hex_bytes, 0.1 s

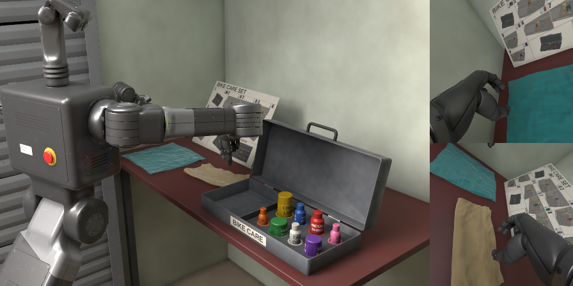R 33 662 1642, 4 100 6, -20 -5 98, 46, tips 15 17 124, 24 77 126, 6 77 125, -10 41 66, -21 39 60. L -280 613 1914, 12 99 10, -52 15 -84, 40, tips 15 -19 124, 23 -74 125, 6 -75 125, -10 -40 66, -21 -39 59. Base. Camera 736, -1 34 94, 100 2 0

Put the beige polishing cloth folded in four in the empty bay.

84181181681C80872A868800800800800800800800800800800800800800800800800800800800800800958800800800800800800800800800800800800800800800800800800
